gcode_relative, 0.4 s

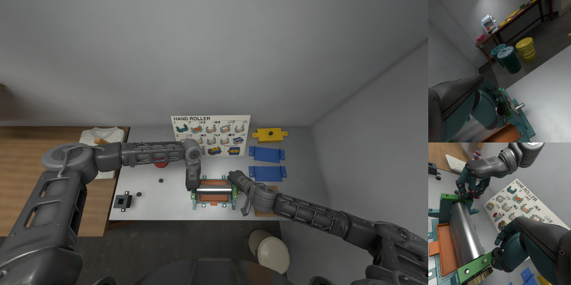R 290 -102 977, 0 -1 -100, 80 60 0, 27, tips 16 25 124, 24 67 125, 6 67 126, -11 42 57. L 292 106 976, 0 0 -100, 100 0 0, 27, tips 13 -25 124, 25 -67 125, 5 -67 125, -10 -42 59. Base. Head 0 69. Camera 216 0 1722, 36 0 -93, 0 -100 0

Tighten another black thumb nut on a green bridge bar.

T1 G91 G1 X-0.9 Y-0.6 Z0.4 A0.2 B-0.1 C35.5 S27.2
T1 M100 (ring) 0.0 -1.8 4.8
T2 G91 G1 X0.8 Y-0.7 Z0.5 A0.0 B0.0 C35.8 S26.5
T2 M100 (middle) 1.0 -0.9 0.0
T2 M100 (ring) 0.1 0.5 4.7
